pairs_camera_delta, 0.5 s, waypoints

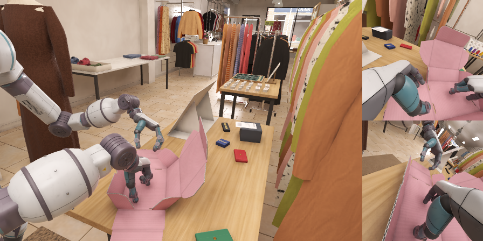R -145 253 833, 9 93 35, 31 -36 88, 49, tips 21 10 153, 21 106 154, 8 54 93. L -154 114 1022, -6 90 -44, -99 -12 -12, 54, tips 21 -20 153, 30 -95 155, 6 -96 154. Base. Camera 581, 4 -92 -38

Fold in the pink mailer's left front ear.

R: position x=-1 y=+10 z=+3 rotation rx=-0.2 ry=-0.2 rz=+0.3 grip=+1 thumb thumb_x=+1 thumb_y=+1 thumb_z=+0 index index_x=+1 index_y=+1 index_z=+1 | L: position x=-121 y=+8 z=+36 rotation rx=+0.7 ry=-2.3 rz=-8.4 grip=-1 thumb thumb_x=+0 thumb_y=+0 thumb_z=+0 index index_x=+0 index_y=+0 index_z=+0 middle middle_x=+0 middle_y=+1 middle_z=+0 | base forward=+0 left=+0 turn_left=+0.0
